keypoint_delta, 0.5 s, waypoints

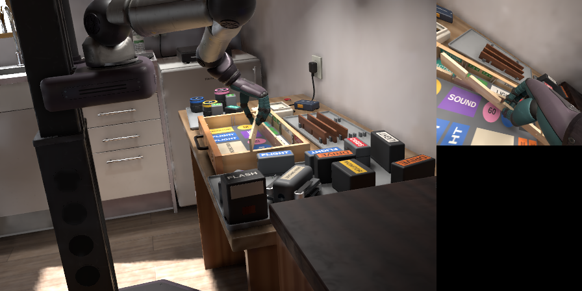R 79 356 1294, 2 100 -2, 100 -2 -5, 3, tips 15 36 124, 21 54 126, 4 53 125, -13 51 122, -28 50 110. Base. Camera 1195, -3 31 95, 100 10 0

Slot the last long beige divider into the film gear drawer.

R494483503501500500493501502t500506498i500496499m500498500r500499500l500500500 B500500500
